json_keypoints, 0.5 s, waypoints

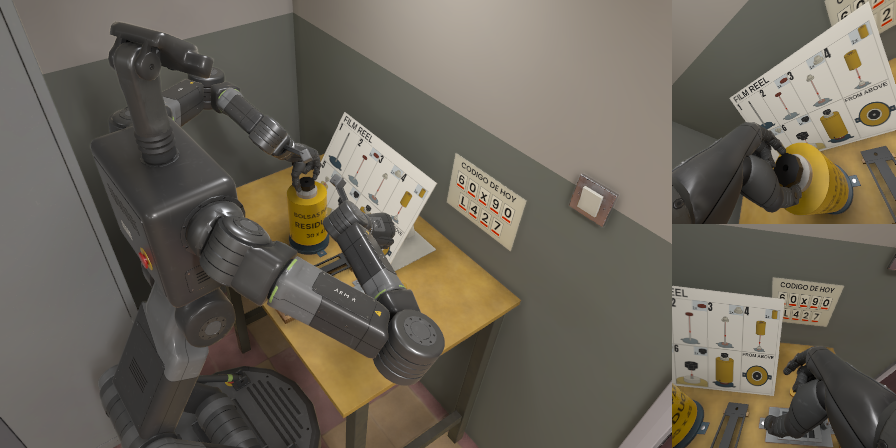R 393 -133 212, 14 47 -87, 95 -31 -1, 44, tips 15 7 125, 15 87 126, 7 43 74, -10 40 66, -21 39 59. L 387 119 221, 1 0 -100, -97 -23 -1, 32, tips 15 -14 124, 15 -79 125, 6 -43 74, -10 -40 66, -21 -39 60. Base. Camera -235 -826 1097, 45 59 -67, 79 -61 0
{"right": {"points": [376.2, -190.3, 315.9, 362.8, -123.7, 211.9, 423.5, -143.3, 211.1], "thumb": [15.2, 6.5, 124.5], "index": [15.1, 87.2, 125.7], "middle": [6.6, 43.4, 73.7], "ring": [-9.6, 40.1, 66.0], "little": [-21.0, 39.2, 59.5]}, "left": {"points": [385.6, 119.3, 340.9, 361.6, 112.9, 220.7, 412.2, 124.7, 221.2], "thumb": [15.5, -14.1, 124.4], "index": [15.2, -78.9, 125.4], "middle": [6.5, -43.2, 73.8], "ring": [-10.2, -40.4, 65.8], "little": [-21.2, -39.4, 59.8]}, "base": [0.0, 0.0, 0.000]}

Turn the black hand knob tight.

{"right": {"points": [375.6, -189.5, 316.4, 362.0, -122.8, 212.5, 423.1, -142.6, 211.7], "thumb": [15.2, 6.6, 124.5], "index": [15.1, 87.4, 125.7], "middle": [6.6, 43.4, 73.8], "ring": [-9.7, 40.4, 65.3], "little": [-20.7, 39.2, 59.1]}, "left": {"points": [386.1, 119.9, 338.9, 371.7, 116.4, 218.9, 400.5, 123.6, 218.9], "thumb": [16.2, -30.3, 122.5], "index": [17.1, -60.6, 122.6], "middle": [6.5, -43.2, 71.8], "ring": [-10.2, -40.4, 63.8], "little": [-21.2, -39.4, 57.8]}, "base": [-0.2, 0.1, 0.000]}
